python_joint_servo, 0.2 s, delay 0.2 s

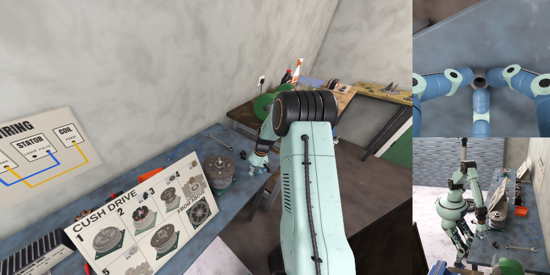R joints 36 37 99 8 38 -93, 404 -308 863, 1 0 -100, 62 79 0, 15, tips 0 -18 144, 13 7 142, -12 7 143. Torso joints 273. Base. Camera 49 170 1534, 69 -36 -63, -46 -89 0
arm.servo_j([0.625, 0.643, 1.723, 0.135, 0.657, -1.632])
arm.gripper.move(0.015)
arm.move_thumb(0.000, -0.018, 0.144)
arm.move_index(0.013, 0.007, 0.142)
arm.move_middle(-0.012, 0.007, 0.143)
torso.move(0.273)
base.move(0.000, 0.000, 0.000)

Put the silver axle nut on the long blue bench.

arm.servo_j([0.630, 0.586, 1.720, 0.126, 0.717, -1.590])
arm.gripper.move(0.040)
arm.move_thumb(0.000, -0.027, 0.147)
arm.move_index(0.024, 0.014, 0.147)
arm.move_middle(-0.024, 0.013, 0.147)
